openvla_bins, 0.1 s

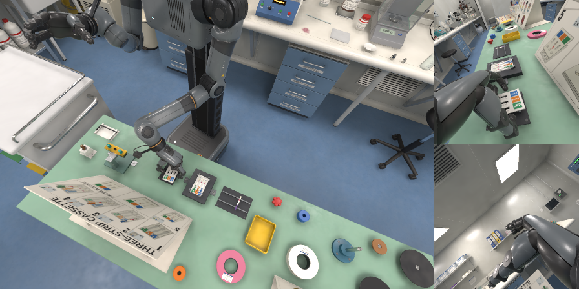R -388 -272 507, 44 73 -52, -83 10 -55, 96, tips 17 -13 122, 29 106 124, 6 107 125, -18 107 121. L -193 124 858, -16 74 65, -98 -21 0, 36, tips 17 -10 113, 27 -82 114, 6 -43 75, -13 -41 66. Camera 825, 5 -50 -87

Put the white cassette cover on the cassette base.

128 128 128 128 128 128 255 128 128 128 128 128 128 128 128 128 128 128 128 128 128 128 128 128 128 93 129 127 126 128 129 126 128 128 128 128 128 128
